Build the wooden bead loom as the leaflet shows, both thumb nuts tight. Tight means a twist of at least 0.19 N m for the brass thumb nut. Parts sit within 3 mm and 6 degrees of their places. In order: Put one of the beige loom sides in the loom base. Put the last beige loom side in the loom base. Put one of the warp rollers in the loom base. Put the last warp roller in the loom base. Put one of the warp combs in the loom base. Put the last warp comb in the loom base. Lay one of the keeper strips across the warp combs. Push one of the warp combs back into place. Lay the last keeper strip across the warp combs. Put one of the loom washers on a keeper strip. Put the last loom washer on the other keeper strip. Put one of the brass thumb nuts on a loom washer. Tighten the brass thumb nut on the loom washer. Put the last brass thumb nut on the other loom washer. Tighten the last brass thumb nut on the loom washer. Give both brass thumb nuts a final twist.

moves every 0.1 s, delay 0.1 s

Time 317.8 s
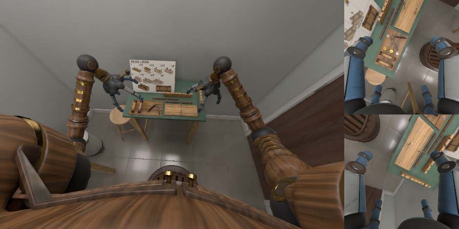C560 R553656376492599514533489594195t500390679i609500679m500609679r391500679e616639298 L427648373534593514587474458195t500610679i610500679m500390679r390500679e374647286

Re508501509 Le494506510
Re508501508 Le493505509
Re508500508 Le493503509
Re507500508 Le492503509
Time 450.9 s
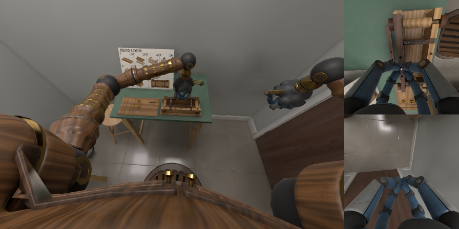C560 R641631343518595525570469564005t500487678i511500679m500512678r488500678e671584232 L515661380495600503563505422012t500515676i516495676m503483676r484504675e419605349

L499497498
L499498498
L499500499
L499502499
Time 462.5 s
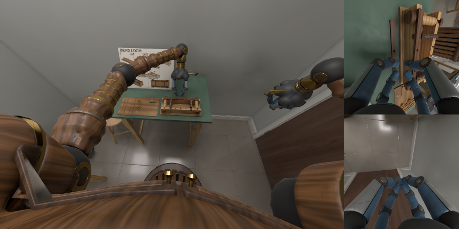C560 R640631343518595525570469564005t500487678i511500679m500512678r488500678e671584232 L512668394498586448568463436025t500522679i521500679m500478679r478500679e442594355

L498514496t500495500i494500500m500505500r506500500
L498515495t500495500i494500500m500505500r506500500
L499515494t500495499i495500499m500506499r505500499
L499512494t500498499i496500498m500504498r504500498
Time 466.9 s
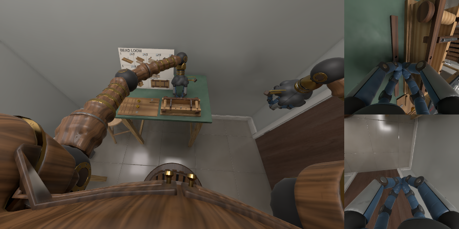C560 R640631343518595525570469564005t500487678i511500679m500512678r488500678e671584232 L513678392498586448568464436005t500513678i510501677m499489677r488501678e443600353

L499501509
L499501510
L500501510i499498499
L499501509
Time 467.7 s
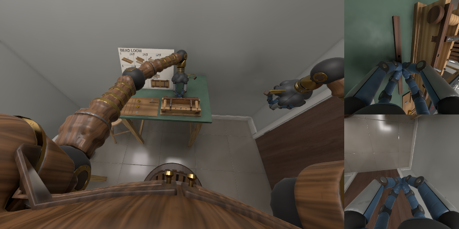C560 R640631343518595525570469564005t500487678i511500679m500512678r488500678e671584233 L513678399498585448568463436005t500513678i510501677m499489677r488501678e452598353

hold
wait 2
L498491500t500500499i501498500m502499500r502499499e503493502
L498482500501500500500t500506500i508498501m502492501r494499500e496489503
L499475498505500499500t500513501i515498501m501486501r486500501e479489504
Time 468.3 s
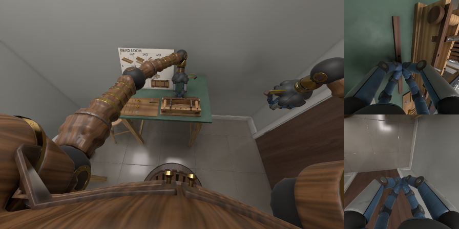C560 R640631343518595525570469564005t500487678i511500679m500512678r488500678e671584232 L513676399498586449568464436007t500514678i512500678m500487677r488501678e450595354

L498474495510500498500t500514501i516499501m500485501r484500501e464490505
L497473496512500498500
L496473494512499498500t500503500m500495501
L495473491514499497500i502501501
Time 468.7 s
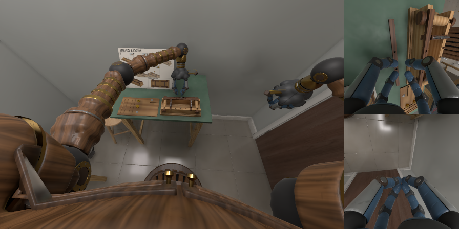C560 R640631343518595525570469564005t500487678i511500679m500512678r488500678e671584232 L513665398499593462567473431037t500529679i528499678m501472678r473501678e433590355

L494472490516500497500t500499500i500501500m499500500r500499500
L492472486516500497500
L487473477514500498500e460487494
L482474470513500499500e459487492
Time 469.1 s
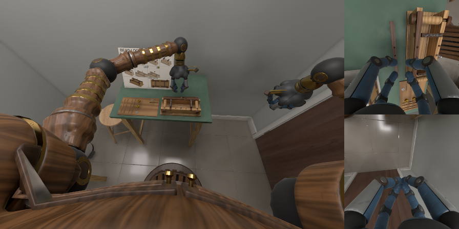C560 R640631343518595525570469564005t500487678i511500679m500512678r488500678e671584232 L510654394503599487567488427036t500528679i529499679m500472678r472500678e413585353

L479479464512500500500e461491490
L475490457510500501500e463496488
L475502458508500502500e469501488
L481513467505500502500e479508490
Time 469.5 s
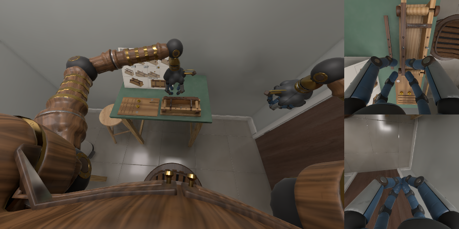C560 R641631343518595525570469564005t500487678i511500679m500512678r488500678e671584232 L501647378502600506567503426036t500528679i528500679m500472678r472500678e396583348

L488518479503500501500e488509493
L494518490502500501500
L498513497
L499507499
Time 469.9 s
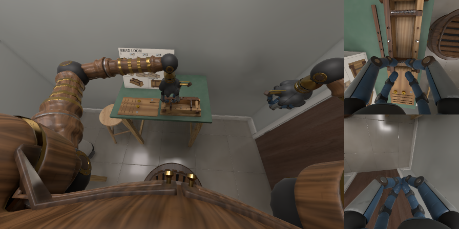C560 R641631343518595525570469564005t500487678i511500679m500512678r488500678e671584232 L496654370501599511567508426036t500528679i528500679m500472678r472500678e393586346

L499503499
L498502499
hold
L499500499
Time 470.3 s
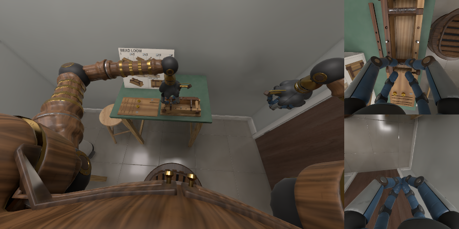C560 R641631343518595525570469564005t500487678i511500679m500512678r488500678e671584232 L496656370501599511567508426036t500528679i528500679m500472678r472500678e393587345

hold
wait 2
L499506499
L499512499
L499516499
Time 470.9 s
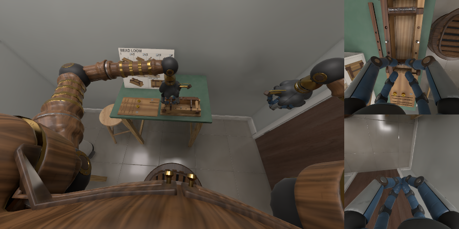C560 R641631343518595525570469564005t500487678i511500679m500512678r488500678e671584232 L496658370500599511567508426036t500528679i528500679m500472678r472500678e393589345

L499517500
L500513499
L499508499e501502500
hold
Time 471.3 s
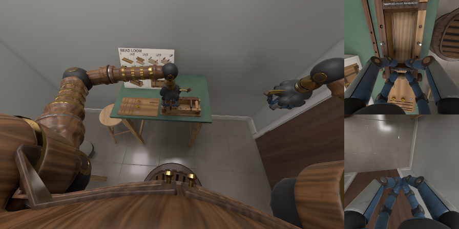C560 R641631343518595525570469564005t500487678i511500679m500512678r488500678e671584232 L497665370500599511567508426036t500528679i528500679m500472678r472500678e393592345

hold
hold
Lt500495500i495500500m500505500r505500500
Lt500489500i489500500m500510500r510500500
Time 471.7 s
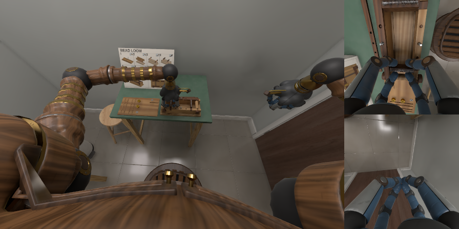C560 R641631343518595525570469564005t500487678i511500679m500512678r488500678e671584232 L496665370501599511567508426034t500527679i527500679m500473678r473500679e393592345

Lt500489500i489500500m500511500r511500500
Lt500497499i495500498m500504498r504500498
Lt500497497i494500496m500505496r506501496
Lm501505496
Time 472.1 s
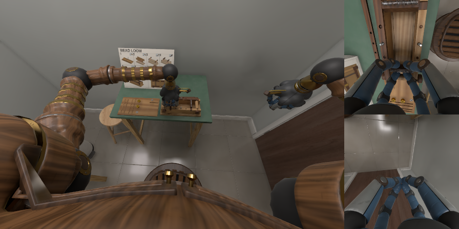C560 R641631343518595525570469564005t500487678i511500679m500512678r488500678e671584232 L496665370501599511567508426020t500520678i520500678m499480678r480499678e393592345

Li496499497m501504497r504501497
Lt500497498m502503499r504502498
Li497498498
hold
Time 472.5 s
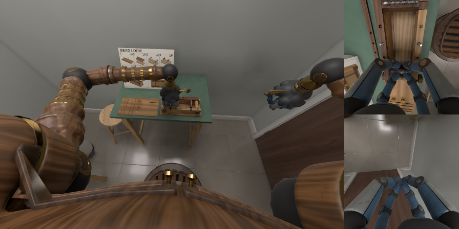C560 R641631343518595525570469564005t500487678i511500679m500512678r488500678e671584232 L496665370501599511567508426019t500520678i519501677m499481677r481499677e393592345

hold
L499499500
L499499501
L499500501
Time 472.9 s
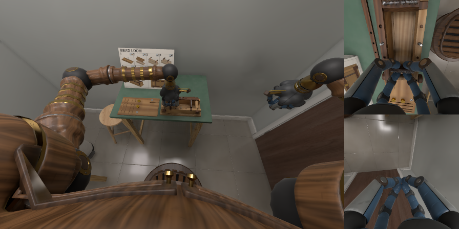C560 R641631343518595525570469564005t500487678i511500679m500512678r488500678e671584232 L496665371501599511567508426019t500520678i519501677m499481677r481499677e393592345

L499500501r504503498
L499500500
hold
L499500499
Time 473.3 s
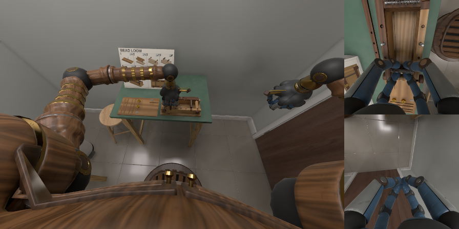C560 R641631343518595525570469564005t500487678i511500679m500512678r488500678e671584232 L496666371501599511567508426019t500520678i519501677m499481677r481499677e393592345

hold
Li497497499m503503498r503504498
hold
Lt500498499i499498499m501501499r502502499
Lt500499500i500500499m499500500r500500501
Lt500501500i501500500m500499500r499500500
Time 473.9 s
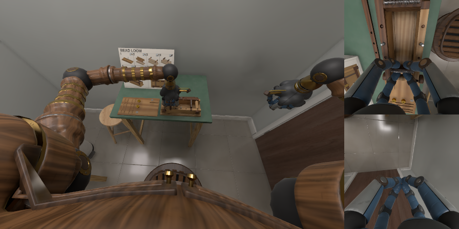C560 R641631343518595525570469564005t500487678i511500679m500512678r488500678e671584232 L496666371501599511567508426019t500520678i520501677m499481677r481499677e393592345

Lt500502500i502500500m500498500r498500500
Lt500503499i502500500m501497500r498500499
Lt500503500i503500500m500497500r497500500
Lt500503500i503500500m500497500r496500500
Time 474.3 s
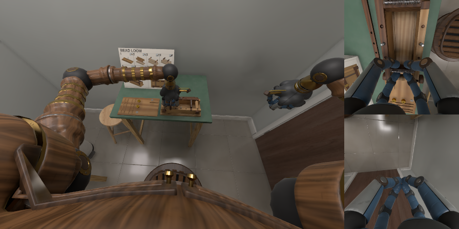C560 R641631343518595525570469564005t500487678i511500679m500512678r488500678e671584232 L496666371501599511567508426024t500523677i522501677m499478677r479499677e393592345

Lt500503501i503500501m500497501r496501501
Lt500503501i503499501m501496501r496501501
Li503499501m501497501
Li503499501m501497501r498500501
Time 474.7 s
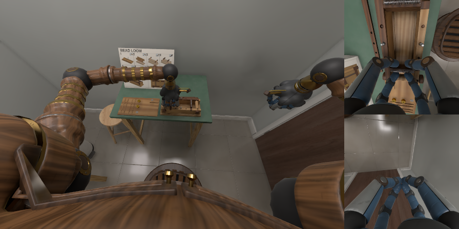C560 R641631343518595525570469564005t500487678i511500679m500512678r488500678e671584232 L496666371501599511567508426032t500526678i525501678m499474678r474500678e393592345

Lt500501500
hold
Lr499500500
L499500499
L499496499t500506500i506500500m500494500r494500500
L499488499t500512500i512500500m500488500r488500500
L499478500t500516500i516500500m500484500r484500500
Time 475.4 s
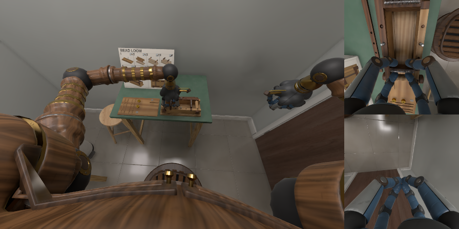C560 R641631343518595525570469564005t500487678i511500679m500512678r488500678e671584232 L496664371501599511567508426042t500531679i530500678m500470678r470500678e393591345

L500470502t500517500i518500500m500482500r482500500e502484505
L506469511501499499500t500517500i518500500m500482500r482500500e506483507
L516475525503499497500t500517500i518500500m500482500r482500500e514487509
L524486536504499496500t500517500i518500500m500482500r482500500e521494510
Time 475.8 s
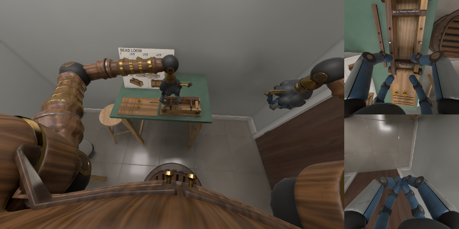C560 R641631343518595525570469564005t500487678i511500679m500512678r488500678e671584233 L499652375502599512568508427085t500553679i552500678m500448678r448500679e396584348

L529496543503499496500i513500500m500487500r487500500e530498512
L530508545501499497500e535503512
L528519544499498499500e540509511
L523529537496498501500e542512509
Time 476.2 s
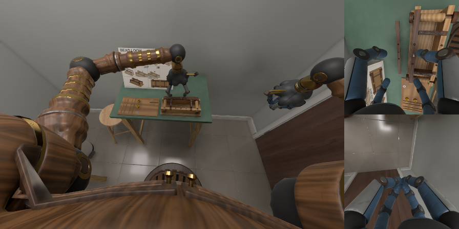C560 R641631343518595525570469564005t500487678i511500679m500512678r488500678e671584232 L512653394506599514569506428114t500567679i567500679m500433678r433500679e411585353

L517537526492499503500e544514507
L510538515492499504500e537516503
L504533506495499502500e525514501
L500525501498500501500e513512499
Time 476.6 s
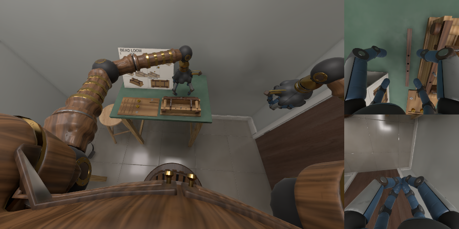C560 R640631343518595525570469564005t500487678i511500679m500512678r488500678e671583232 L518668404500600502571501429115t500567679i567500679m500433678r433500679e425591354

L499516500500500500500
L499510499
L499506499
L499503499500500500500
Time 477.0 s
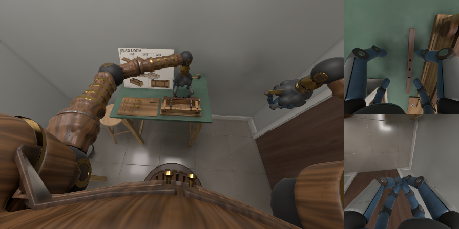C560 R640631343518595525570469564005t500487678i511500679m500512678r488500678e671583232 L519675404500600500571500429115t500567679i567500679m500433678r433500679e427594354

L499501499
hold
L498500499
hold
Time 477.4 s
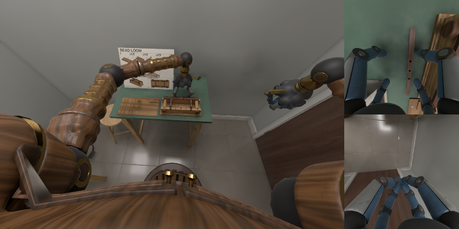C560 R640631343518595525570469564005t500487678i511500679m500512678r488500678e671584232 L519675404500600500571500429115t500567679i567500679m500433678r433500679e427594354

hold
hold
L499500499
L499502499
L499504499
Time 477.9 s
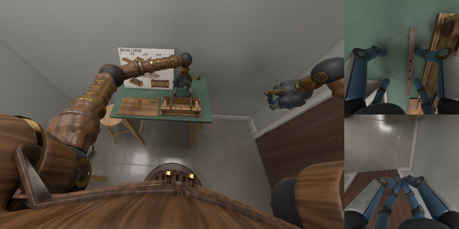C560 R640631343518595525570469564005t500487678i511500679m500512678r488500678e671584232 L518676405500600500571500429115t500567679i567500679m500433678r433500679e427594354

L499505499
L499505499
L499504499
L499504499
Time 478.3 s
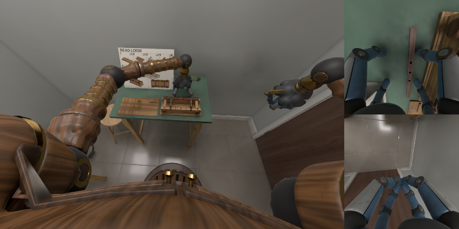C560 R640631343518595525570469564005t500487678i511500679m500512678r488500678e671584232 L518679404500600500571500429115t500567679i567500679m500433678r433500679e427596353

L499504499
L499505499
L499505499
L499503499
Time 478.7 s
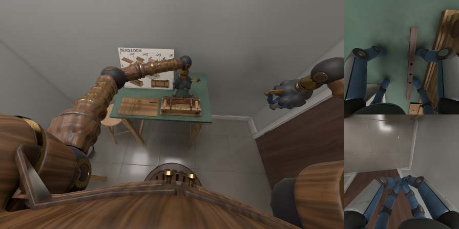C560 R640631343518595525570469564005t500487678i511500679m500512678r488500678e671584232 L518681405500600500571500429115t500567679i567500678m500433678r433500678e428597353

L499499499
Lm500499501r500500501
hold
hold
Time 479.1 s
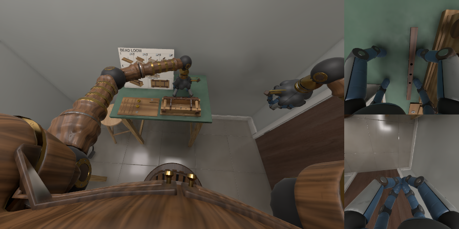C560 R640631343518595525570469564005t500487678i511500679m500512678r488500678e671584232 L518680405500600500571500429115t500567679i567500678m500432679r432500679e428597353

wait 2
Lt500496500i496500500m500505500r505500500
Lt500490500i490500500m500510500r510500500
Lt500488500i488500500m500512500r512500500
Lt500488500i488500500m500512500r512500500
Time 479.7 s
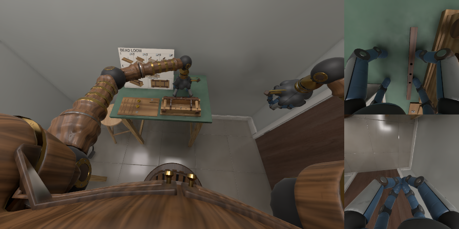C560 R640631343518595525570469564005t500487678i511500679m500512678r488500678e671584232 L518680405500600500571500429098t500558679i559500679m500440679r440500679e428597353

Lt500488500i488500500m500513500r513500500
Lt500488500i488500500m500513499r513500499
Lt500488500i489500500m500513499r513500499
Lt500488500i488500500m500512500r512500500
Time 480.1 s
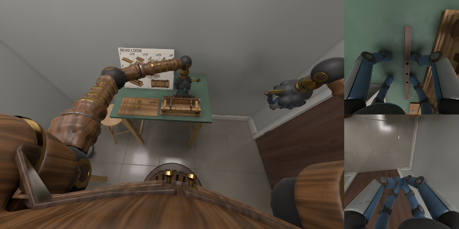C560 R640631343518595525570469564005t500487678i511500679m500512678r488500678e671584232 L518680405500600500571500429068t500543679i545500679m500455679r455500679e428597353

Lt500488500i488500500m500511500r511500500
Lt500488500i488500500m500512500r512500500
Lt500488500i488500500m500512500r512500500
Lt500488500i488500500m500512500r512500500
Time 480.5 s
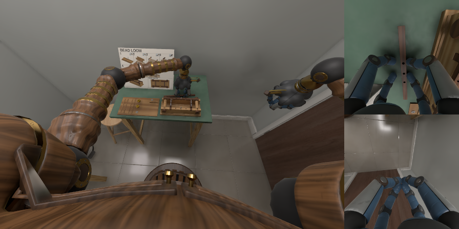C560 R640631343518595525570469564005t500487678i511500679m500512678r488500678e671584232 L518680405500600500571500429038t500527679i531500679m500469679r469500679e428597353

Lt500495500i488500500m500512500r512500500
Lt500496500i494500500m500506500r506500500
Li498500499m500501499r502500499
Lt500495498i495501497m500504497r504500497
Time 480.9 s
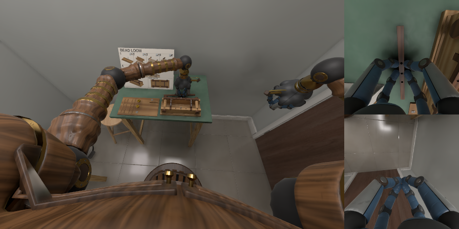C560 R640631343518595525570469564005t500487678i511500679m500512678r488500678e671584232 L518680405500600500571500429023t500520679i523499679m500478679r477500679e428597353

Lt500494497i493501496m499507496r506500496
L499500499
Lt500495497m499504498r503499499
Li496502498r501499500
hold
Lt500497499i494501497m499505498r505499498
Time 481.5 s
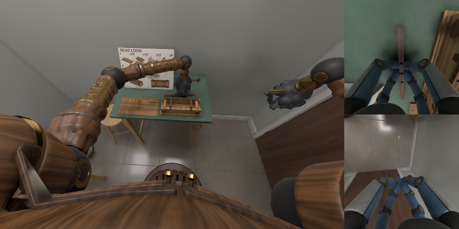C560 R640631343518595525570469564005t500487678i511500679m500512678r488500678e671584232 L518680405500600500571500429015t500516677i519499677m501481677r481501677e428597353

L499498499t500497499i493501497m499506497r506499497
L499489499t500496498i492501496m499507496r507499496
L499477498501500500500t500496498i492502496m499508496r507499496
L499463496504501499500e491483503
L498453490507501498500e483478503
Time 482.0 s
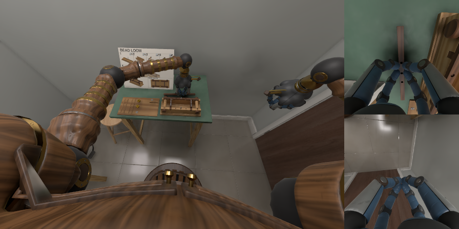C560 R640631343518595525570469564005t500487678i511500679m500512678r488500678e671583232 L518674404500600502571501429013t500516677i518497677m502483676r482502676e425593354

L499448481510501498500e480477502
L499451470509501499500e481478501
L500460459505501499500e486484500
L501470451500501500500e493491500
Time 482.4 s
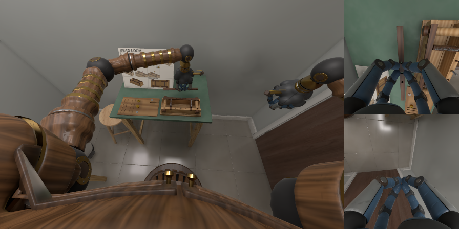C560 R641631343518595525570469564005t500487678i511500679m500512678r488500678e671584232 L519652395503599516570509429013t500516677i517498677m502483676r482503676e415583354

L501481446495501501500e498497500
L501492444492502502500e502504500
L501502448489501502500e506508500
L501509456489501502500e508511500
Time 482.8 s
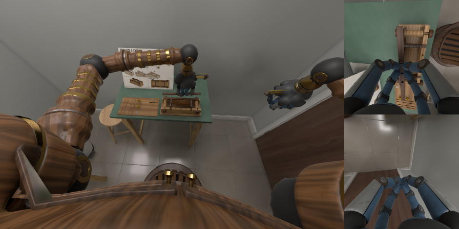C560 R641631343518595525570469564005t500487678i511500679m500512678r488500678e671584233 L519646371502600509568505427013t500516677i517498677m502483676r482503676e414584354

L501515469492501502500
L500518481
L500516490
L499511497499500500500
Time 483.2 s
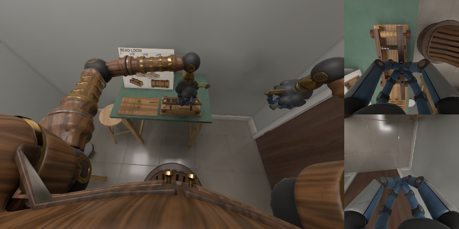C560 R640631343518595525570469564005t500487678i511500679m500512678r488500678e671583233 L520652359500600500567500426013t500516677i517498677m502483676r482503676e415589353

L499507499
L499504499
hold
L499500499
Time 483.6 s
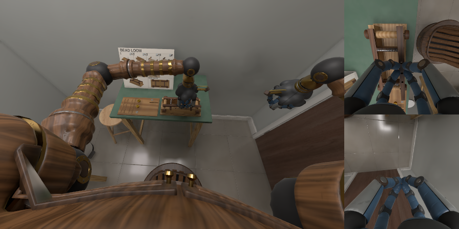C560 R641631343518595525570469564005t500487678i511500679m500512678r488500678e671583232 L520655359500600500567500426013t500516677i517498677m502483676r482503676e416590353

hold
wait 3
L498500500500501499500
L497500500499502499500
L496499499499502499500
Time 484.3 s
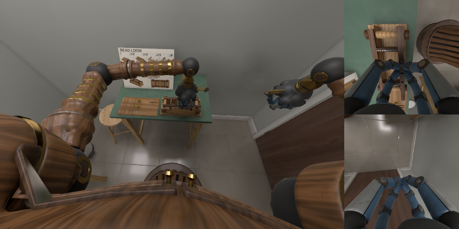C560 R640631343518595525570469564005t500487678i511500679m500512678r488500678e671583233 L519655359501600499566499425013t500516677i517498677m502483676r482503676e415591352

L497499499499502498500
L497501500499502498500
L497502500
L498503499
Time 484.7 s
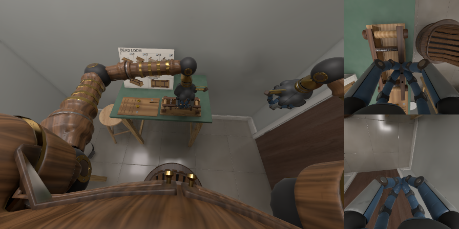C560 R641631343518595525570469564005t500487678i511500679m500512678r488500678e671583233 L519656359503600498564496423013t500516677i517498677m502483676r482503676e413592352

L499504499
L499505499
L499505499e501500500
L498505499
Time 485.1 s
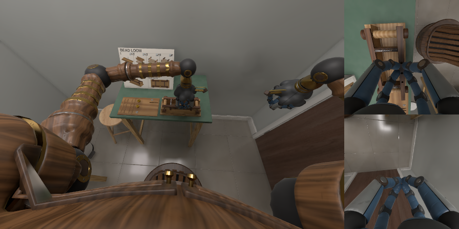C560 R641631343518595525570469564005t500487678i511500679m500512678r488500678e671584232 L519659359503600498564496423013t500516677i517498677m502483676r482503676e413593351

L498505499
L499505499
L499505500
L499505500
